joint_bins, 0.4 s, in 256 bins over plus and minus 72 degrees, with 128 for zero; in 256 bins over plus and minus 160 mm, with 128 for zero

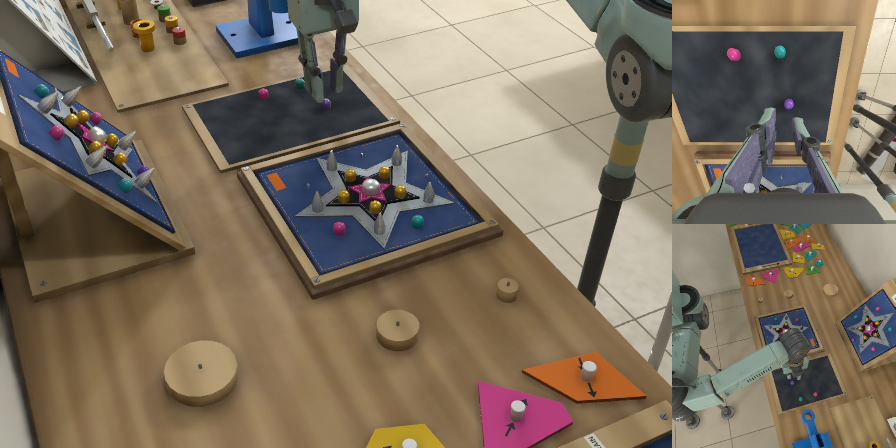R joints 102 103 -76 110 -72 98 -77, 543 -311 55, 0 0 -100, -100 3 0, 21. Torso joints 573. Base. Camera 979 637 681, -32 -69 -65, -90 44 -2

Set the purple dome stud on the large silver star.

131 127 124 128 125 125 124 45 129 128 128 128
